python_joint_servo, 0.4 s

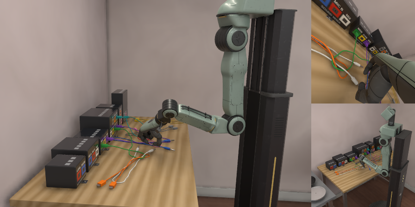R joints -6 -11 124 -42 -94 32, 426 -104 44, -19 -29 -94, 74 -67 6, 16, tips 22 32 129, 23 81 131, 8 53 90, -13 48 80. Torso joints 656. Base. Camera 646 1164 525, -18 -96 -20, -98 18 1
arm.servo_j([-0.111, -0.194, 2.157, -0.727, -1.642, 0.565])
arm.gripper.move(0.016)
arm.move_thumb(0.022, 0.032, 0.129)
arm.move_index(0.023, 0.081, 0.131)
arm.move_middle(0.008, 0.053, 0.090)
arm.move_ring(-0.013, 0.048, 0.080)
torso.move(0.656)
base.move(0.000, 0.000, 0.000)

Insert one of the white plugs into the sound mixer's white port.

arm.servo_j([-0.109, -0.198, 2.140, -0.720, -1.625, 0.577])
arm.gripper.move(0.013)
arm.move_thumb(0.022, 0.035, 0.129)
arm.move_index(0.023, 0.078, 0.131)
